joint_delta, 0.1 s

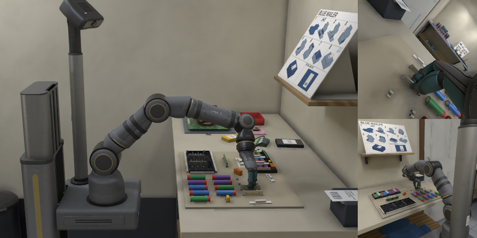R joints 2 38 3 69 -40 77 101, 566 -109 27, 0 -1 -100, 0 -100 1, 0, tips 13 34 104, 21 44 106, 6 44 105. Torso joints 385. Base. Camera 264 -1561 668, 3 96 -27, 100 -3 1

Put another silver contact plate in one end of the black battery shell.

R500496500492502509492500t506535477i493479489m498481489 B500500500
